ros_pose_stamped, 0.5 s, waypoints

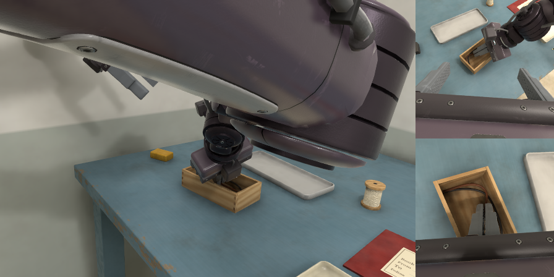R 600 210 26, 38 50 -78, 92 -18 34, 2. L 469 282 221, 59 -46 -67, -62 -79 0, 110. Camera 170 -306 345, 57 75 -33, 80 -59 5
right_pose: {position: {x: 0.5999, y: 0.2100, z: 0.0261}, orientation: {x: -0.693, y: -0.639, z: -0.329, w: 0.057}}
right_gripper: {position: 0.0017}
left_pose: {position: {x: 0.4695, y: 0.2819, z: 0.2214}, orientation: {x: 0.863, y: -0.297, z: 0.386, w: 0.134}}
left_gripper: {position: 0.1100}

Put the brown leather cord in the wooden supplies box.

right_pose: {position: {x: 0.5945, y: 0.2098, z: 0.0257}, orientation: {x: -0.693, y: -0.640, z: -0.328, w: 0.058}}
right_gripper: {position: 0.0137}
left_pose: {position: {x: 0.4693, y: 0.2823, z: 0.2212}, orientation: {x: 0.863, y: -0.297, z: 0.386, w: 0.133}}
